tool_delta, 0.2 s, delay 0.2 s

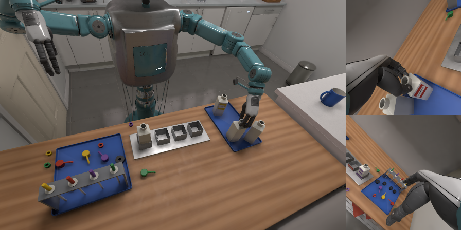R -354 315 480, 0 100 0, 43 0 -90, 96, tips 15 -12 123, 21 106 124, 4 106 125. L 384 567 489, 0 100 0, 8 0 100, 23, tips 15 -27 125, 24 -64 126, 7 -65 125. Base. Camera 710, 7 75 66, 100 -10 0

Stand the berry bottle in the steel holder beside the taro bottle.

R500500500 L511497479500500500484t501491498i500503499m499504499 B500500500
